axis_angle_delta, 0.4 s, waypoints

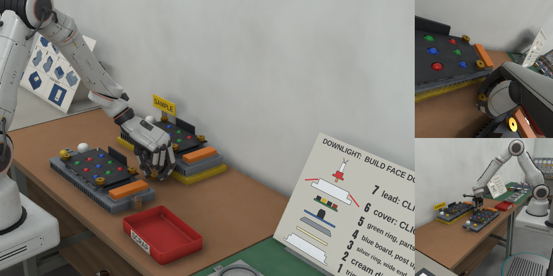R 606 48 24, 0 0 -100, 56 -83 0, 16, tips 22 47 176, 34 83 177, 9 85 178, -14 57 88, -30 57 78. Base. Camera -459 -1275 909, 64 65 -41, 72 -69 1

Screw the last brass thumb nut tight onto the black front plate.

position: -0.6 1.6 5.4; rotation: -0.01 0.00 1.00 11.6; gripper: 0.2; thumb: 0.1 1.1 -0.3; index: -0.1 -0.4 -0.1; middle: 0.0 -0.6 -0.2; ring: 0.0 0.1 -0.6; little: 0.0 0.1 -0.4
base: 0.0 0.0 0.0
